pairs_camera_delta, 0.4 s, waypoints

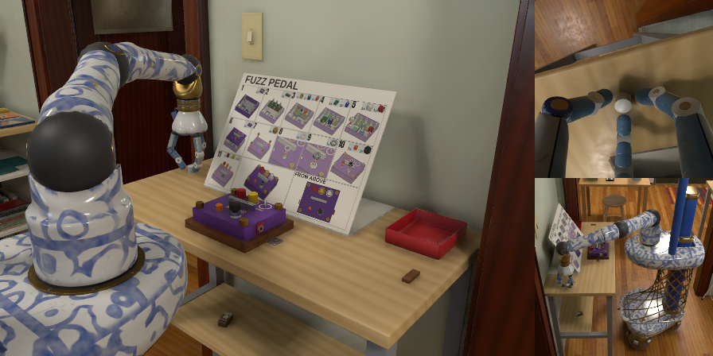R -204 -37 1322, -1 94 34, 100 -2 7, 31, tips 0 -23 146, 21 12 147, -20 11 147. Base. Camera 432, 0 -94 -34

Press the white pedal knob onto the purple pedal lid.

position x=+0 y=+1 z=+0 grip=-7 thumb thumb_x=+0 thumb_y=+3 thumb_z=+0 index index_x=-4 index_y=-2 index_z=+0 middle middle_x=+4 middle_y=-2 middle_z=+0 | base forward=+0 left=+0 turn_left=+0.0
